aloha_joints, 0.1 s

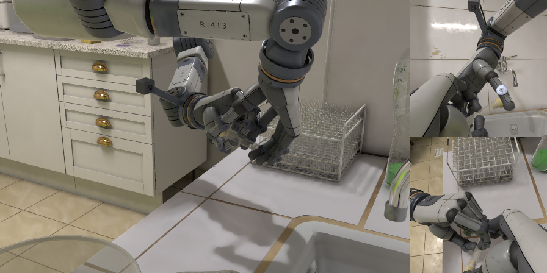R joints 58 26 -45 48 76 -105 -35, 430 -197 129, -67 -15 -73, 33 81 -48, 67, tips 15 9 127, 22 88 129, 2 94 126, -12 97 121, -28 97 106. L joints 21 -1 -75 69 -90 -46 146, 442 -193 122, 62 -66 -43, -67 -15 -73, 0, tips 17 -35 107, 19 -55 109, 6 -45 63, -10 -43 56, -22 -42 51. Torso joints 728. Camera 699 -798 358, -44 84 -33, 88 47 1
[0.367, -0.020, -1.301, 1.212, -1.570, -0.808, 2.542, 0.00, 0.017, -0.035, 0.107, 0.019, -0.055, 0.109, 0.006, -0.045, 0.063, -0.010, -0.043, 0.056, -0.022, -0.042, 0.051, 1.006, 0.460, -0.792, 0.837, 1.329, -1.833, -0.612, 0.70, 0.015, 0.009, 0.127, 0.022, 0.088, 0.129, 0.002, 0.094, 0.126, -0.012, 0.097, 0.121, -0.028, 0.097, 0.106, 0.728]

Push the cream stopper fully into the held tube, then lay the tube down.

[0.371, -0.022, -1.301, 1.212, -1.568, -0.801, 2.551, 0.00, 0.020, -0.051, 0.098, 0.022, -0.040, 0.098, 0.007, -0.045, 0.063, -0.010, -0.043, 0.055, -0.022, -0.041, 0.051, 1.002, 0.459, -0.791, 0.842, 1.333, -1.830, -0.618, 0.29, 0.017, 0.040, 0.123, 0.021, 0.077, 0.128, 0.004, 0.088, 0.126, -0.012, 0.095, 0.121, -0.028, 0.096, 0.107, 0.728]
